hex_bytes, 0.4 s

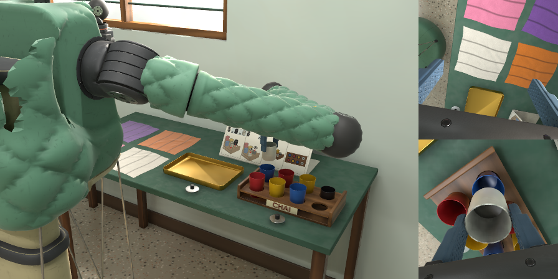R 234 659 1505, 0 100 0, 79 0 62, 52. L -451 402 1823, 0 100 0, 51 0 86, 110. Base. Camera 1626, 0 39 92, 100 -1 0

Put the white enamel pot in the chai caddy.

40A81A80E80080080090F7FB7FF7FE800800800000800800800
